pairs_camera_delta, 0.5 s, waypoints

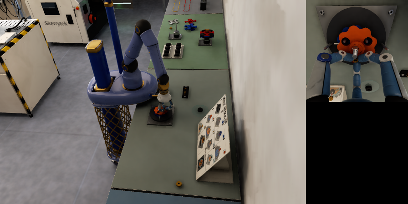R 81 51 1774, 8 77 64, 63 -53 56, 10, tips 0 -17 132, 10 5 133, -10 5 133. Base. Camera 1249, -9 -76 -65

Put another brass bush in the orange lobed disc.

position x=+6 y=-51 z=-21 rotation rx=+0.0 ry=+1.1 rz=+0.7 grip=+25 thumb thumb_x=+0 thumb_y=-10 thumb_z=+0 index index_x=+12 index_y=+7 index_z=+0 middle middle_x=-12 middle_y=+7 middle_z=+0
